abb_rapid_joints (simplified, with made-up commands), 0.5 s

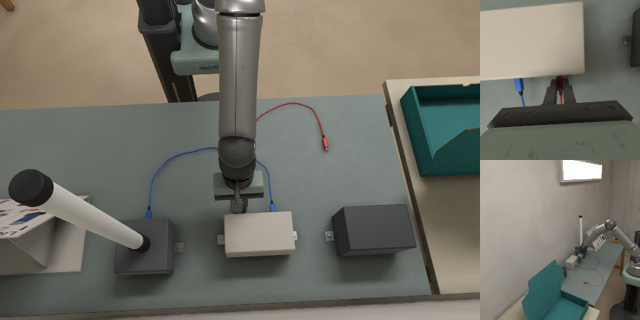R joints 76 35 -13 108 16 22 -10, 76 -563 50, 0 -30 -95, -100 -1 0, 12. Torso joints 495. Base. Camera 70 -765 857, 2 38 -93, 100 -5 0
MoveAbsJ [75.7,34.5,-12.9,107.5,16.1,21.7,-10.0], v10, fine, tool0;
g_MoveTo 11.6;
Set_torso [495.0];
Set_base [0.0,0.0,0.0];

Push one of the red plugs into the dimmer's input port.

MoveAbsJ [76.4,35.8,-12.4,105.2,16.4,22.1,-10.2], v20, fine, tool0;
g_MoveTo 0.0;
Set_base [-0.2,0.0,0.0];
